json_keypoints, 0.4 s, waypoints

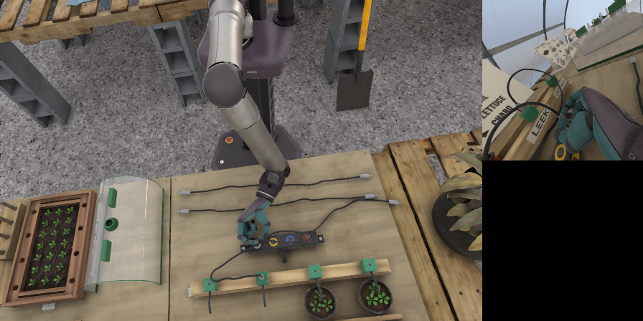R 646 208 57, 86 41 -30, 43 -90 0, 1, tips 18 34 106, 19 55 109, 7 45 63, -11 43 56, -22 42 51. Base. Camera 845 322 958, -44 -22 -87, -26 96 -11
{"arm": {"points": [543.2, 158.2, 92.8, 641.8, 217.2, 56.7, 650.9, 198.5, 56.7], "thumb": [17.7, 34.3, 106.4], "index": [18.7, 55.5, 108.9], "middle": [6.6, 44.7, 62.6], "ring": [-10.5, 42.7, 56.1], "little": [-21.9, 41.7, 51.1]}, "base": [0.0, 0.0, 0.000]}

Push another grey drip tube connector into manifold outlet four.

{"arm": {"points": [539.5, 159.0, 81.0, 638.2, 217.7, 44.6, 646.9, 199.7, 44.6], "thumb": [19.8, 53.4, 94.4], "index": [22.6, 37.0, 95.4], "middle": [6.6, 44.3, 62.9], "ring": [-10.3, 42.7, 55.9], "little": [-21.3, 41.4, 51.3]}}
